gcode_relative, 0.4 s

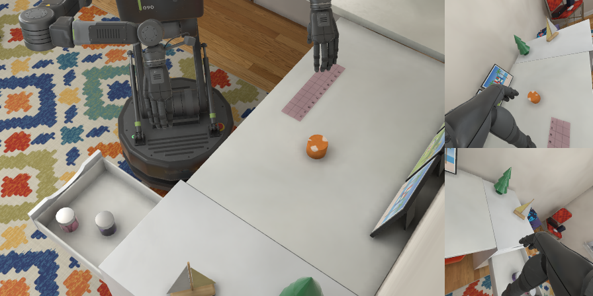R 520 -14 942, 0 0 -100, 100 0 0, 96, tips 15 -12 123, 21 106 124, 4 106 125, -13 107 122, -28 104 102. L 417 438 992, 0 0 -100, -100 0 0, 96, tips 15 12 123, 21 -106 124, 4 -106 125, -13 -107 122, -28 -104 102. Camera 1524 21 2121, -58 7 -81, 14 99 -1

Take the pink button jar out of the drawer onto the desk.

T1 G91 G1 X4.0 Y-20.8 Z-17.6 A-0.1 B-0.4 C-2.5 S85.1
T1 M100 (thumb) 0.0 11.0 1.0
T1 M100 (index) 0.0 -11.0 1.0
T1 M100 (middle) 0.0 -12.0 0.0
T1 M100 (ring) 0.0 -12.0 0.0
T1 M100 (little) 0.0 -9.0 4.0
T2 G91 G1 X-7.9 Y4.4 Z-15.6 A-0.1 B0.1 C3.5 S92.3
T2 M100 (thumb) 0.0 -12.0 3.0
T2 M100 (index) 0.0 6.0 2.0
T2 M100 (middle) 0.0 3.0 1.0
T2 M100 (ring) 0.0 5.0 0.0
T2 M100 (little) 0.0 3.0 2.0
